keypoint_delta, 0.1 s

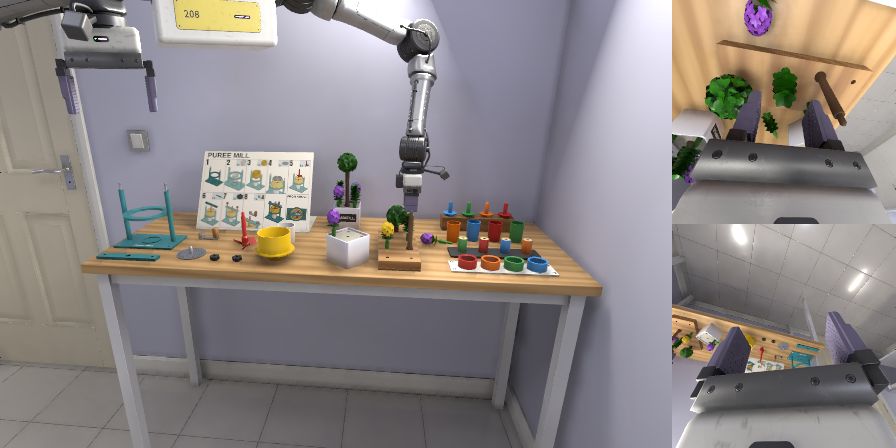R -330 26 631, 0 100 0, -91 0 -40, 94. L 229 355 1215, 0 100 0, -12 0 -99, 52. Base. Camera 503, 0 32 95, 100 1 0

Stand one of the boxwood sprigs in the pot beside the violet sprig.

R500500500 L500503500500500499500500499 B500500500
